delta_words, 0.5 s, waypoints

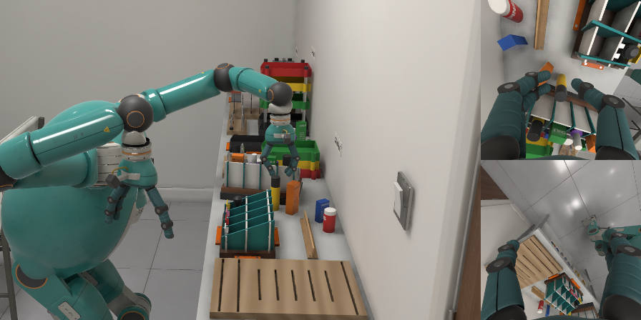R -200 539 1133, 0 100 0, -87 0 50, 126, tips 0 -75 145, 12 74 146, -12 74 146. L 134 621 1693, 4 100 -5, -99 3 -16, 31, tips 0 25 145, 12 -23 147, -12 -24 147. Base. Camera 754, 1 33 94, 100 -2 0

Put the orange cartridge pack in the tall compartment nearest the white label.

R right 0t500500500i500500500m500500500 L right 36 up 6 away 20 tipaway 2 cw 34 open 1t500500500i500500500m500501500 B500500500
